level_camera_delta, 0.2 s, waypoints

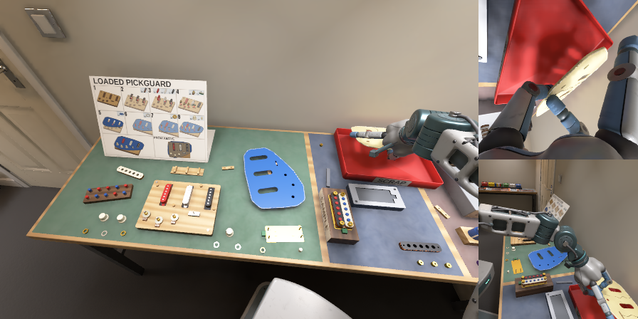R 522 509 492, 36 76 54, 27 -63 72, 0, tips 0 -16 158, 124 0 138, 0 -13 130, -124 0 139. Base. Head 35 50. Camera 641, 0 77 64, 100 0 0

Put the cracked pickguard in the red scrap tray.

R499516490502497502500t500533478i500500500m500488489r500500500 E500500
